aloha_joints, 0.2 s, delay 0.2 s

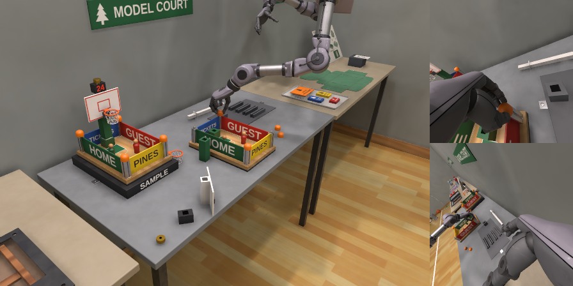R joints 1 50 128 97 -82 44, 349 -212 410, -57 67 -48, 82 38 -43, 96, tips 15 -12 123, 26 105 124, 5 106 125, -16 106 122, -40 102 103. L joints -8 26 90 20 -45 12, 436 451 117, 1 -1 -100, -99 -15 0, 18, tips 15 -30 124, 22 -63 125, 5 -63 126, -12 -43 56, -28 -40 51. Torso joints 662. Base. Camera 20 1845 753, 26 -83 -49, -95 -31 1
[-0.142, 0.462, 1.569, 0.346, -0.784, 0.209, 0.19, 0.015, -0.030, 0.124, 0.022, -0.063, 0.125, 0.005, -0.063, 0.126, -0.012, -0.043, 0.056, -0.028, -0.040, 0.051, 0.010, 0.876, 2.235, 1.689, -1.435, 0.768, 1.00, 0.015, -0.012, 0.123, 0.026, 0.105, 0.124, 0.005, 0.106, 0.125, -0.016, 0.106, 0.122, -0.040, 0.102, 0.103, 0.662, 0.000, 0.000, 0.000]

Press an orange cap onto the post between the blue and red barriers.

[-0.169, 0.441, 1.526, 0.347, -0.726, 0.191, 0.03, 0.021, -0.070, 0.104, 0.020, -0.040, 0.115, 0.005, -0.041, 0.114, -0.012, -0.043, 0.056, -0.027, -0.040, 0.051, 0.000, 0.895, 2.239, 1.699, -1.419, 0.764, 1.00, 0.015, -0.012, 0.123, 0.026, 0.105, 0.124, 0.005, 0.106, 0.125, -0.016, 0.106, 0.122, -0.040, 0.102, 0.103, 0.662, 0.000, 0.000, 0.000]
